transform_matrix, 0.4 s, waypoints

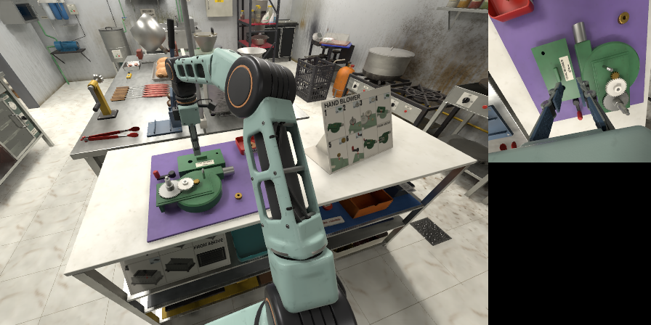R 626 96 139, 0 0 -100, -100 1 0, 34. Base. Camera 0 108 589, 71 -24 -66, -31 -95 0
matrix: -0.012 -1.000 -0.001 0.626 -1.000 0.012 0.005 0.096 -0.005 0.001 -1.000 0.139; gripper: 0.034
base: 0.000 0.000 0.000

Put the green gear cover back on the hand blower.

matrix: -0.012 -1.000 0.007 0.658 -1.000 0.013 0.002 0.079 -0.002 -0.007 -1.000 0.095
